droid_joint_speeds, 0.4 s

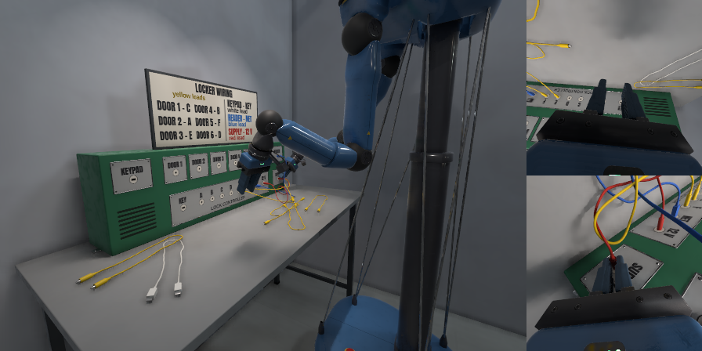R joints 17 25 59 43 -78 -17, 625 -225 897, 33 60 -73, 1 77 64, 11. L joints 56 -6 122 26 -102 -56, 350 449 989, 47 -7 -88, 15 99 0, 30. Torso joints 780. Base. Camera -133 1027 1157, 58 -80 -17, -81 -58 -2

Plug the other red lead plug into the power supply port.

[0.02, -0.14, 0.23, -0.01, -0.07, 0.05, 1.00, 0.03, -0.01, 0.02, 0.01, -0.01, -0.02, 0.68, 0.000, 0.002, 0.000, 0.004]
